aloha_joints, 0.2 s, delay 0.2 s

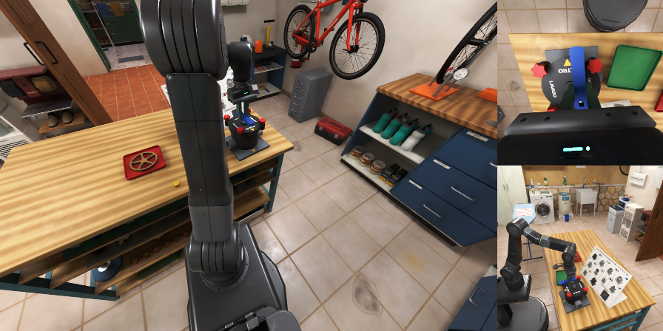R joints 20 29 70 0 81 -34, 516 -238 196, 0 1 -100, -24 97 1, 21. Torso joints 386. Base. Camera -95 -29 586, 62 -24 -74, -36 -93 0
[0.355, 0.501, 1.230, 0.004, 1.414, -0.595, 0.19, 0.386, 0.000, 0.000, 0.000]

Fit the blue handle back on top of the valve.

[0.400, 0.542, 1.205, -0.001, 1.396, -0.639, 0.00, 0.386, 0.000, 0.000, 0.000]
